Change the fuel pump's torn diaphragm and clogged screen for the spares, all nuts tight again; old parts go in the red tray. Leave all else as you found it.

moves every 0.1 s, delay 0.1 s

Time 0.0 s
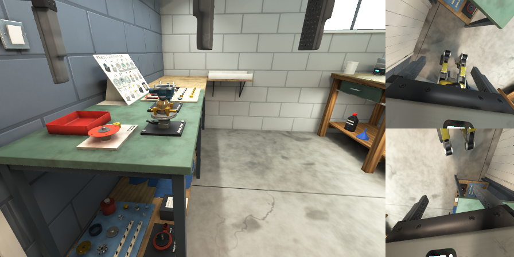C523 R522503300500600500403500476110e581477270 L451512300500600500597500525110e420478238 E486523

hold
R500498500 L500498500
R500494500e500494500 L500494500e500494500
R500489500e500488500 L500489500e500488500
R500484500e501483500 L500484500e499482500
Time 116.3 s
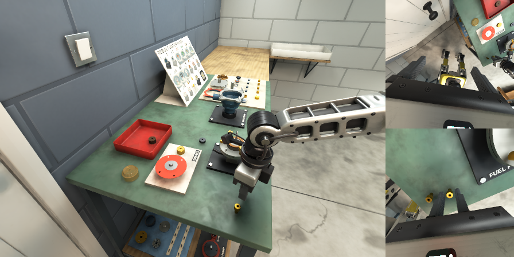C536 R541613323500600500558500581026e606534305 L438506289500600500590500543110e419473223 E475536

R500479500
R500471500
R500468500
R500466500
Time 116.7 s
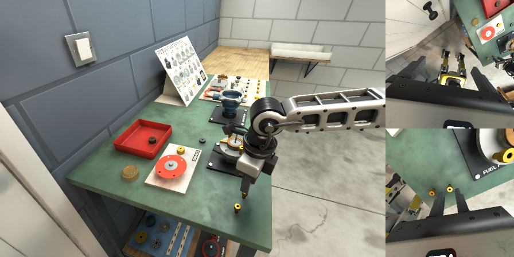C536 R541603323500600500558500581026e608532303 L438506289500600500590500543110e419473223 E475536

R500466501500502500500
R500467504500512500500
R500469509500524500500
R500475514500539500500e495490503
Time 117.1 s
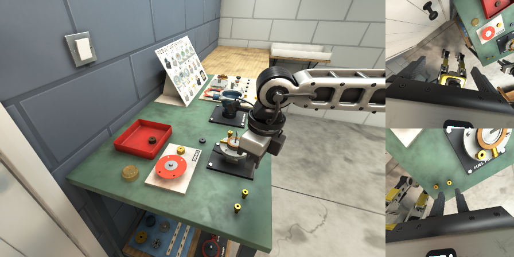C536 R541588324500600500568500573026e609530301 L438506289500600500591500543110e419473223 E475536

R501483518500550500500e494490504
R501491519500555500500
R501496519500557500500
R501499520500557500500
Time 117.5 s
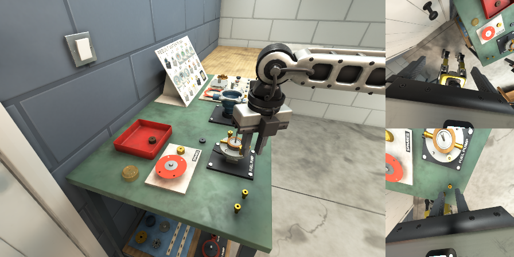C536 R541582331500600500600500508026e608527303 L438506289500600500590500543110e419473223 E475536

R500500520500557500500
R500500520500557500500e493495506
R501500520500557500500e492493506
R501501520500557500500e493493505
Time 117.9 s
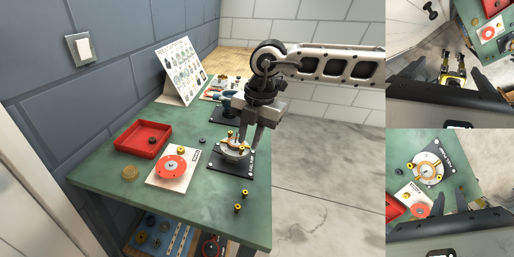C536 R541582340500600500571500430026e605526305 L438506289500600500591500543110e419473222 E475536

R501503519500555500500
R500510516500548500500
R500519513500538500500
R501524507500522500500
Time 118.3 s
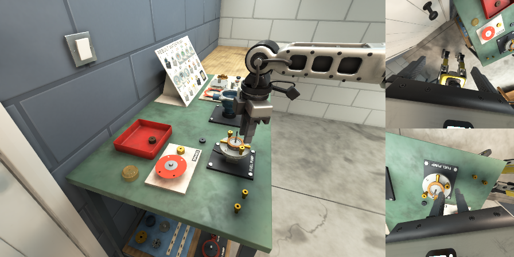C536 R541585348500600500503500400026e602524308 L438506289500600500590500543110e419473222 E475536

R500524502500508500500
R500520500
R500514500
R500507500
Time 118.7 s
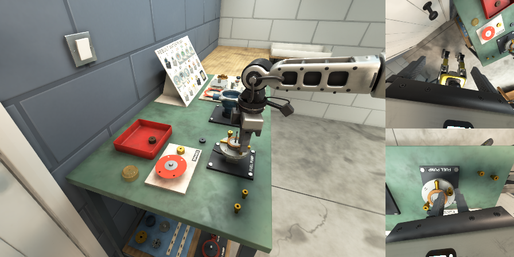C536 R541594349500600499490499401026e600526309 L438506289500600500590500543110e419473222 E475536

R500502500501500500474
R500500500
R500500500
hold
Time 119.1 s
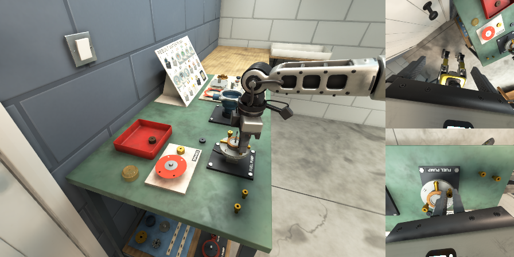C536 R541595349500600500490500401014e601527310 L438506289500600500590500543110e419473223 E475536

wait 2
R500500500500476500500
R500500500500452500500
R500500500500443500500e498498501
R500500500500442500500
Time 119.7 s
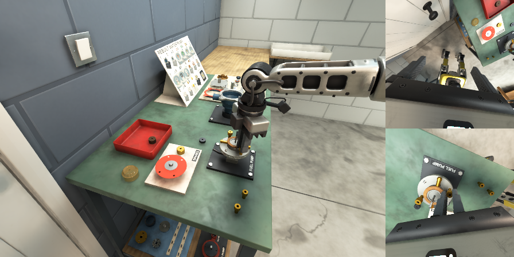C536 R541595349500600500524500403014e601528309 L438506289500600500591500543110e419473223 E475536

R500500500500442500500
R500500500500442500500
R500500500500442500500
R500500500500442500500e500499500
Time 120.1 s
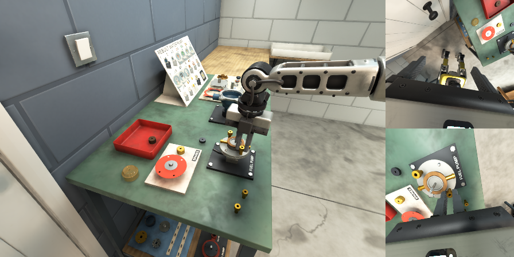C536 R541595349500600500594500466014e601528309 L438506289500600500590500543110e419473223 E475536

R500500500500442500500
R500500500500442500500
R500500500500442500500
R500500500500442500500e500499500
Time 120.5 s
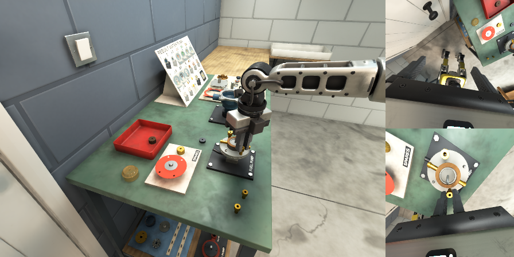C536 R541595349500600500587500549014e601528310 L438506289500600500590500543110e419473222 E475536

R500500500500442500500
R500500500500442500500
R500500500500442500500
R500500500500442500500e501499499
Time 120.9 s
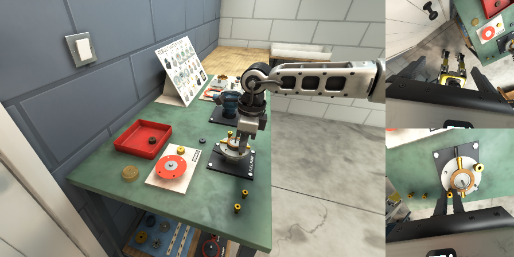C536 R541596349500600500519500598014e601529310 L438507289500600500590500543110e419473222 E475536

R500500500500442500500
R500500500500442500500
R500500500500442500500
R500500500500442500500e500500500
